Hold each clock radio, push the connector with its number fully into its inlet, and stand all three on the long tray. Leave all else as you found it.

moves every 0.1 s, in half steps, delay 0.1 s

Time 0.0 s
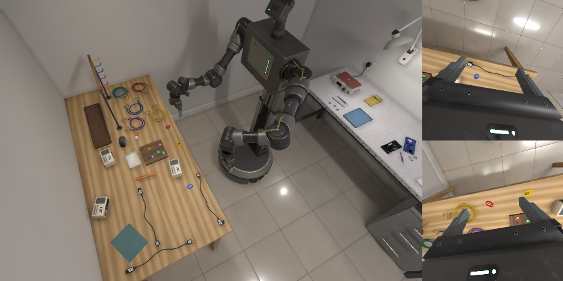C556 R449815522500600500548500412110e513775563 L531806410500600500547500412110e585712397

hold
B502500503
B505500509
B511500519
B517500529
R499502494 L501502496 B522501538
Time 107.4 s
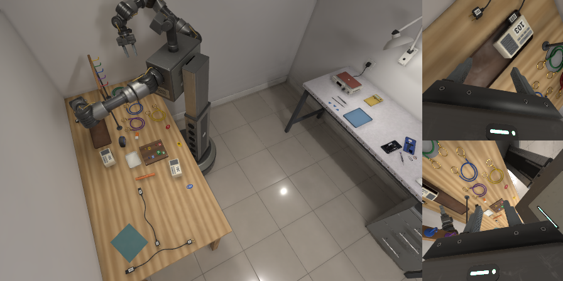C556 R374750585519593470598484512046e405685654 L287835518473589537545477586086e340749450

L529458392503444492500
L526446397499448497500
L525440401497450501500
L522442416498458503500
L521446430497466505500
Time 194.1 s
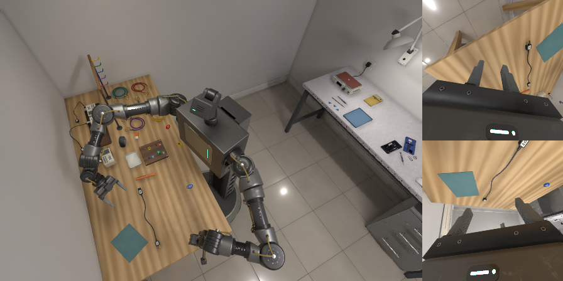C556 R381814360551581471542507591095e372728436 L488826305470595512406469514038e566756280

R432532565471446529500e487518537 L412520578513486494500e377510497
R435530569470446531500e488518543 L409520579513486494500
R438530572468444529500e487518549 L410518577512486493500
R442530577471444529500e488518550 L411518580512486493500
R446530582473444530500e491518554 L411518580512486493500
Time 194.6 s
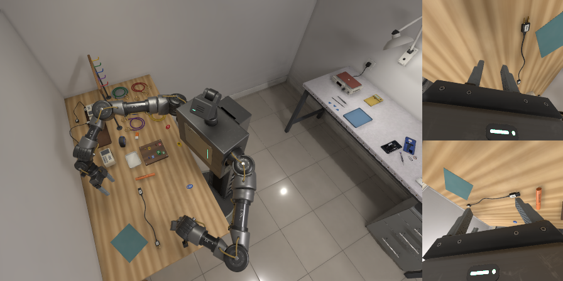C556 R363822378543585470488538592095e368732448 L464831326474595519403474498038e532760280

R449528584473442530500e490518558 L412518578512486493500
R455526585473440530500e492514562 L412518578511488495500
R457528589476440529500e492514562 L411520580512488493500
R458526592477438531500e495514562 L411518580512486493500
R460526593477438531500e499510562 L412518578512486493500
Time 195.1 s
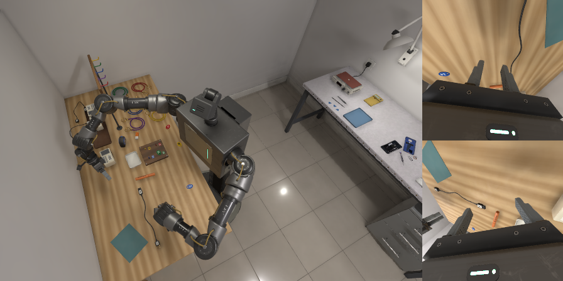C556 R350830401535589470434546559095e365737464 L440836348478594527403482484038e502767292

R461526592479438532500e501516563 L413518577512486493500
R461528592480438530500e503518557 L413518577510486492500
R460528593482438531500e506516557 L413518577510488492500
R459526590482436531500e504514551 L415516573510488492500
R462526590483438529500e505514547 L422514566509488494500
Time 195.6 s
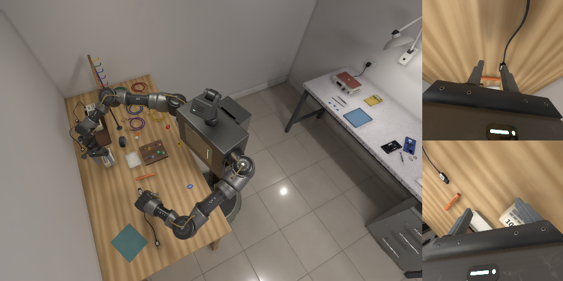C556 R339837426526592470404528502095e366741481 L416842369482592534405492470038e479771313

R466524583487442527500e506512538 L433514557508490496500
R470518571489450524500 L447510544505492496500
R476514554492462519500 L463508531504494498500
R484510538496474514500 L475506519503496499500
R492506519498486506500 L487502508
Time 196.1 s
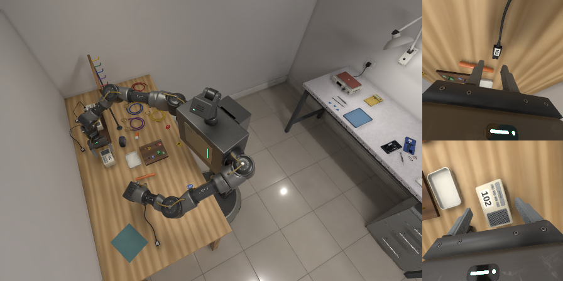C556 R330843447519594470411503454095e368743490 L400845384484591539407500462038e466770333

R498502506501494503500
L500500500500500500500
L501500498
hold
hold
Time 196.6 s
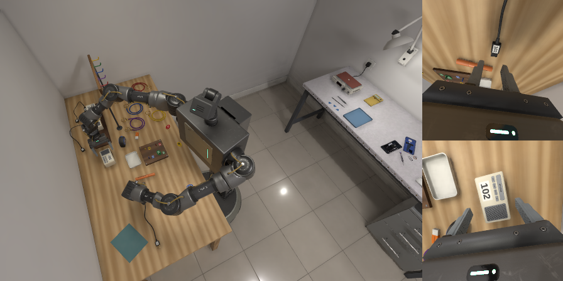C556 R329844449518594471415500448095e368743491 L398845385484591539408500462038e464770336

hold
R499508497 L498510499500498500500
R499518497 L498520499500496500500
R499528497 L498532499500494500500
R499536494 L496540499500494500500
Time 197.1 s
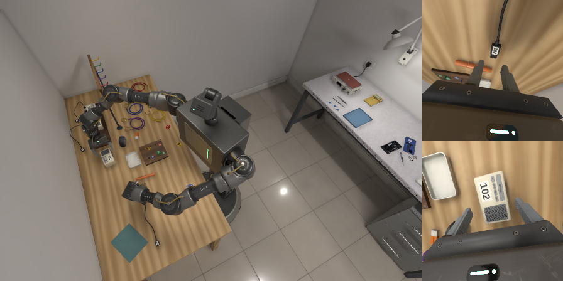C556 R329846449518594471415500448095e368745489 L398847385483591539408500460038e464771336

R501544496 L497546498500494500500
R499546497 L498548499
R500536500 L500540500
R500524500 L499528502
R500514500 L501516498
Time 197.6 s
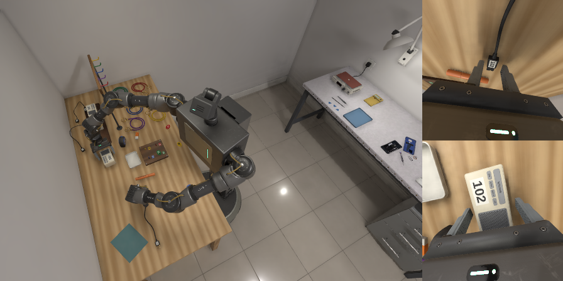C556 R329856448518594471415500448095e368752485 L397859385482591538410500457038e465777341

R502508501 L501510498
hold
hold
R500500500
hold
R500500500500498500460 L500500500500498500462
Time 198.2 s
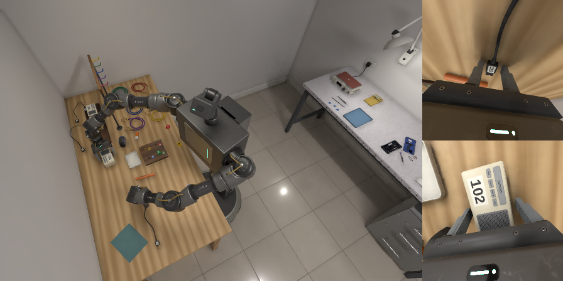C556 R329859448518594471415500448095e368754484 L397862385482591538410500457038e465778342

R501500498500498500460
R501500498500500500460
R500500500500500500460
R500498500500500500490
R500498500500500500490
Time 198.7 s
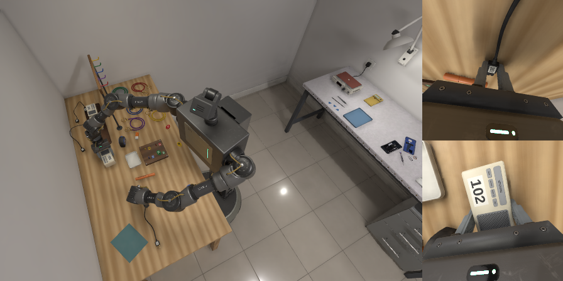C556 R329859448518594471415500448070e368754484 L397862385482591538410500456022e465778342

R500496500500500500490 L500496500
R500480500 L500482500
R500460500 L502462501
R500434500 L503440499
R502414497 L503424495499500502500
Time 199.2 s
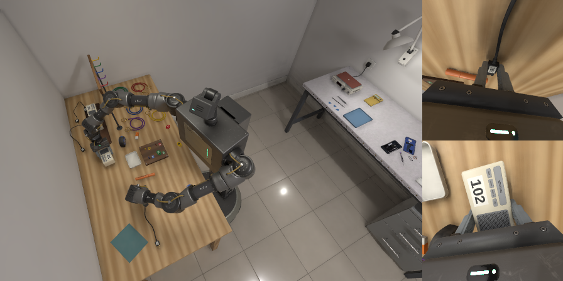C556 R329854448518594471415500448070e368751486 L397856385482591538410500456022e465776340

R506398484498502503500 L506410487496498507500
R510392471496502509500 L508400477491496511500
R517404449494504516500 L513402466486492514500
R522418431488506521500 L516406455482490519500
R527430417483510525500 L518408445480490523500e527450434
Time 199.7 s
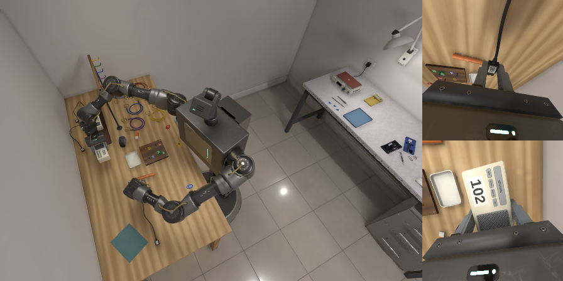C556 R331829440508594468414491450070e370736496 L399832379471591529413487452022e468767326

R528434403478514526500 L521408437479488524500e524422435
R533442397473518523500 L523412433477488523500e526406440
R533448392467520521500 L525414430478488522500e529406445
R533452392461524515500 L521416425478488522500e530408455
R535454393459526511500 L516420422478488522500e534410463
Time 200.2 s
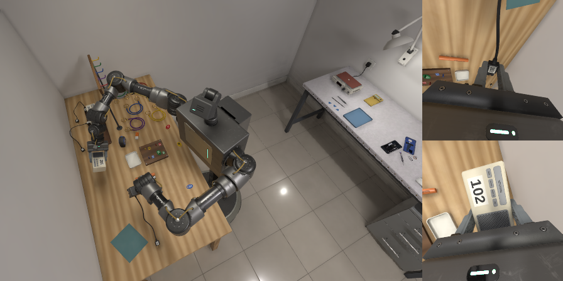C556 R339813413481583448413461470070e373734504 L404807361449586506425459449022e475747310

R537454395457526507500 L509420417477488523500e535418468
R534456398455526503500 L504422414477488523500e537424474
R533454400453528498500 L492424408477488523500e535430480
R535454401452530492500 L480430407477486523500e530448484
R535456401452530489500 L466436407477486523500
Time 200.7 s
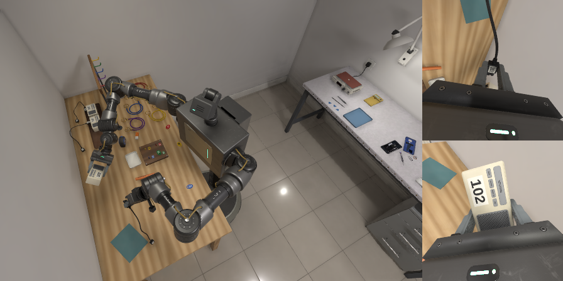C556 R347801386462557427412455511070e370739498 L404786338432572483442434452022e485725301

R532458401451530484500e484536427 L451442415478488522500
R534460402450530478500e486540416 L430456443481488518500
R534458402452530475500 L413466476482490517500e458512534
R532462413455526474500 L413482512488494511500
R528468425461522476500 L426494535494498506500
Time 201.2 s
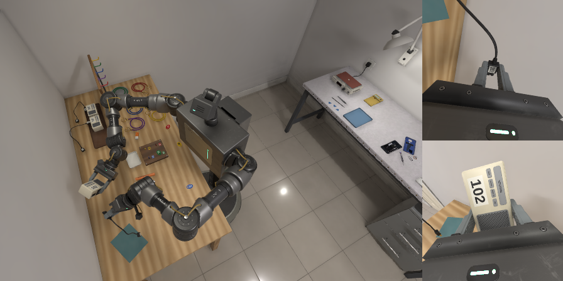C556 R356790359447531421415485551070e366748477 L387774323424555465459418460022e484723303

R522476445470518480500 L447502539
R519480457479512484500 L465502534499500502500
R511490476489506491500 L484502521
hold
R500498500499500502500
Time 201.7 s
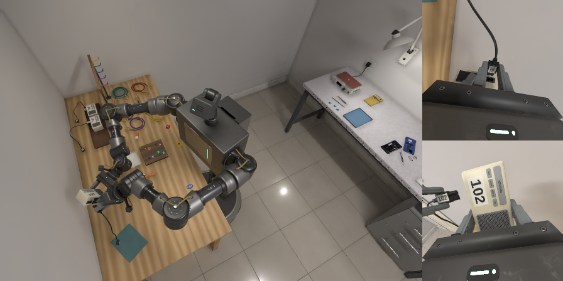C556 R360785348442523422422509561070e367755462 L376774330423553463461416461022e474725313

hold
R502498501
hold
hold
hold
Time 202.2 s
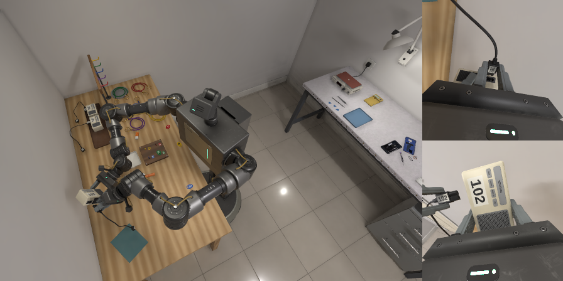C556 R360785348442522422421508561070e367756462 L376775330423553463461416461022e474725313

hold
hold
hold
hold
hold
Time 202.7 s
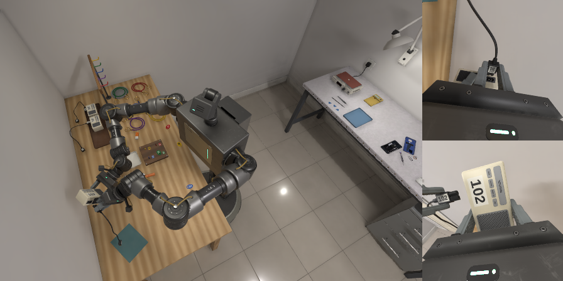C556 R360785348442522422421508561070e367756462 L376775330423553463461416461022e474725313

hold
hold
hold
hold
hold
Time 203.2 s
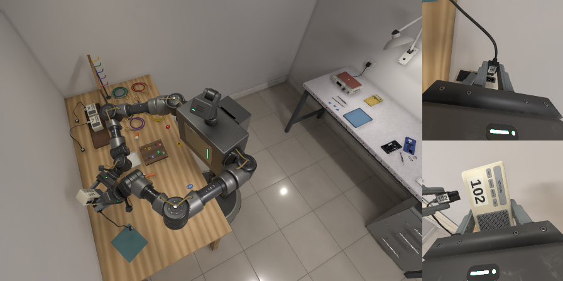C556 R360785348442522422421508561070e367756462 L376775330423553463461416461022e474725313

hold
hold
hold
hold
hold
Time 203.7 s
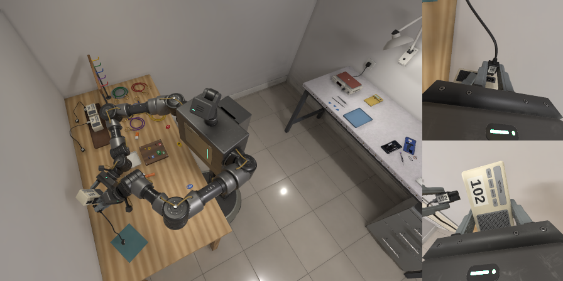C556 R360785348442522422421508561070e367756462 L376775330423553463461416461022e474725313

hold
L496498502
L492496504
L491494506498498499500
L490494508
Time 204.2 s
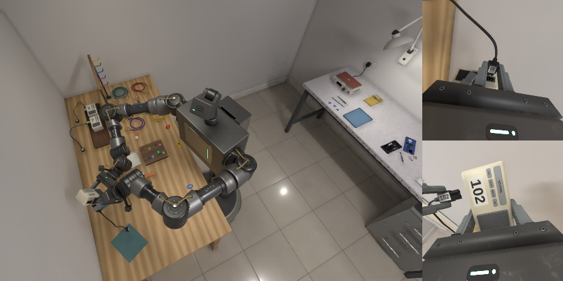C556 R360785348442522422421508561070e367756462 L375774330424553463461416461022e473725314

L487496508
L487496508498498499500
L489498509
L488498511
L489500509
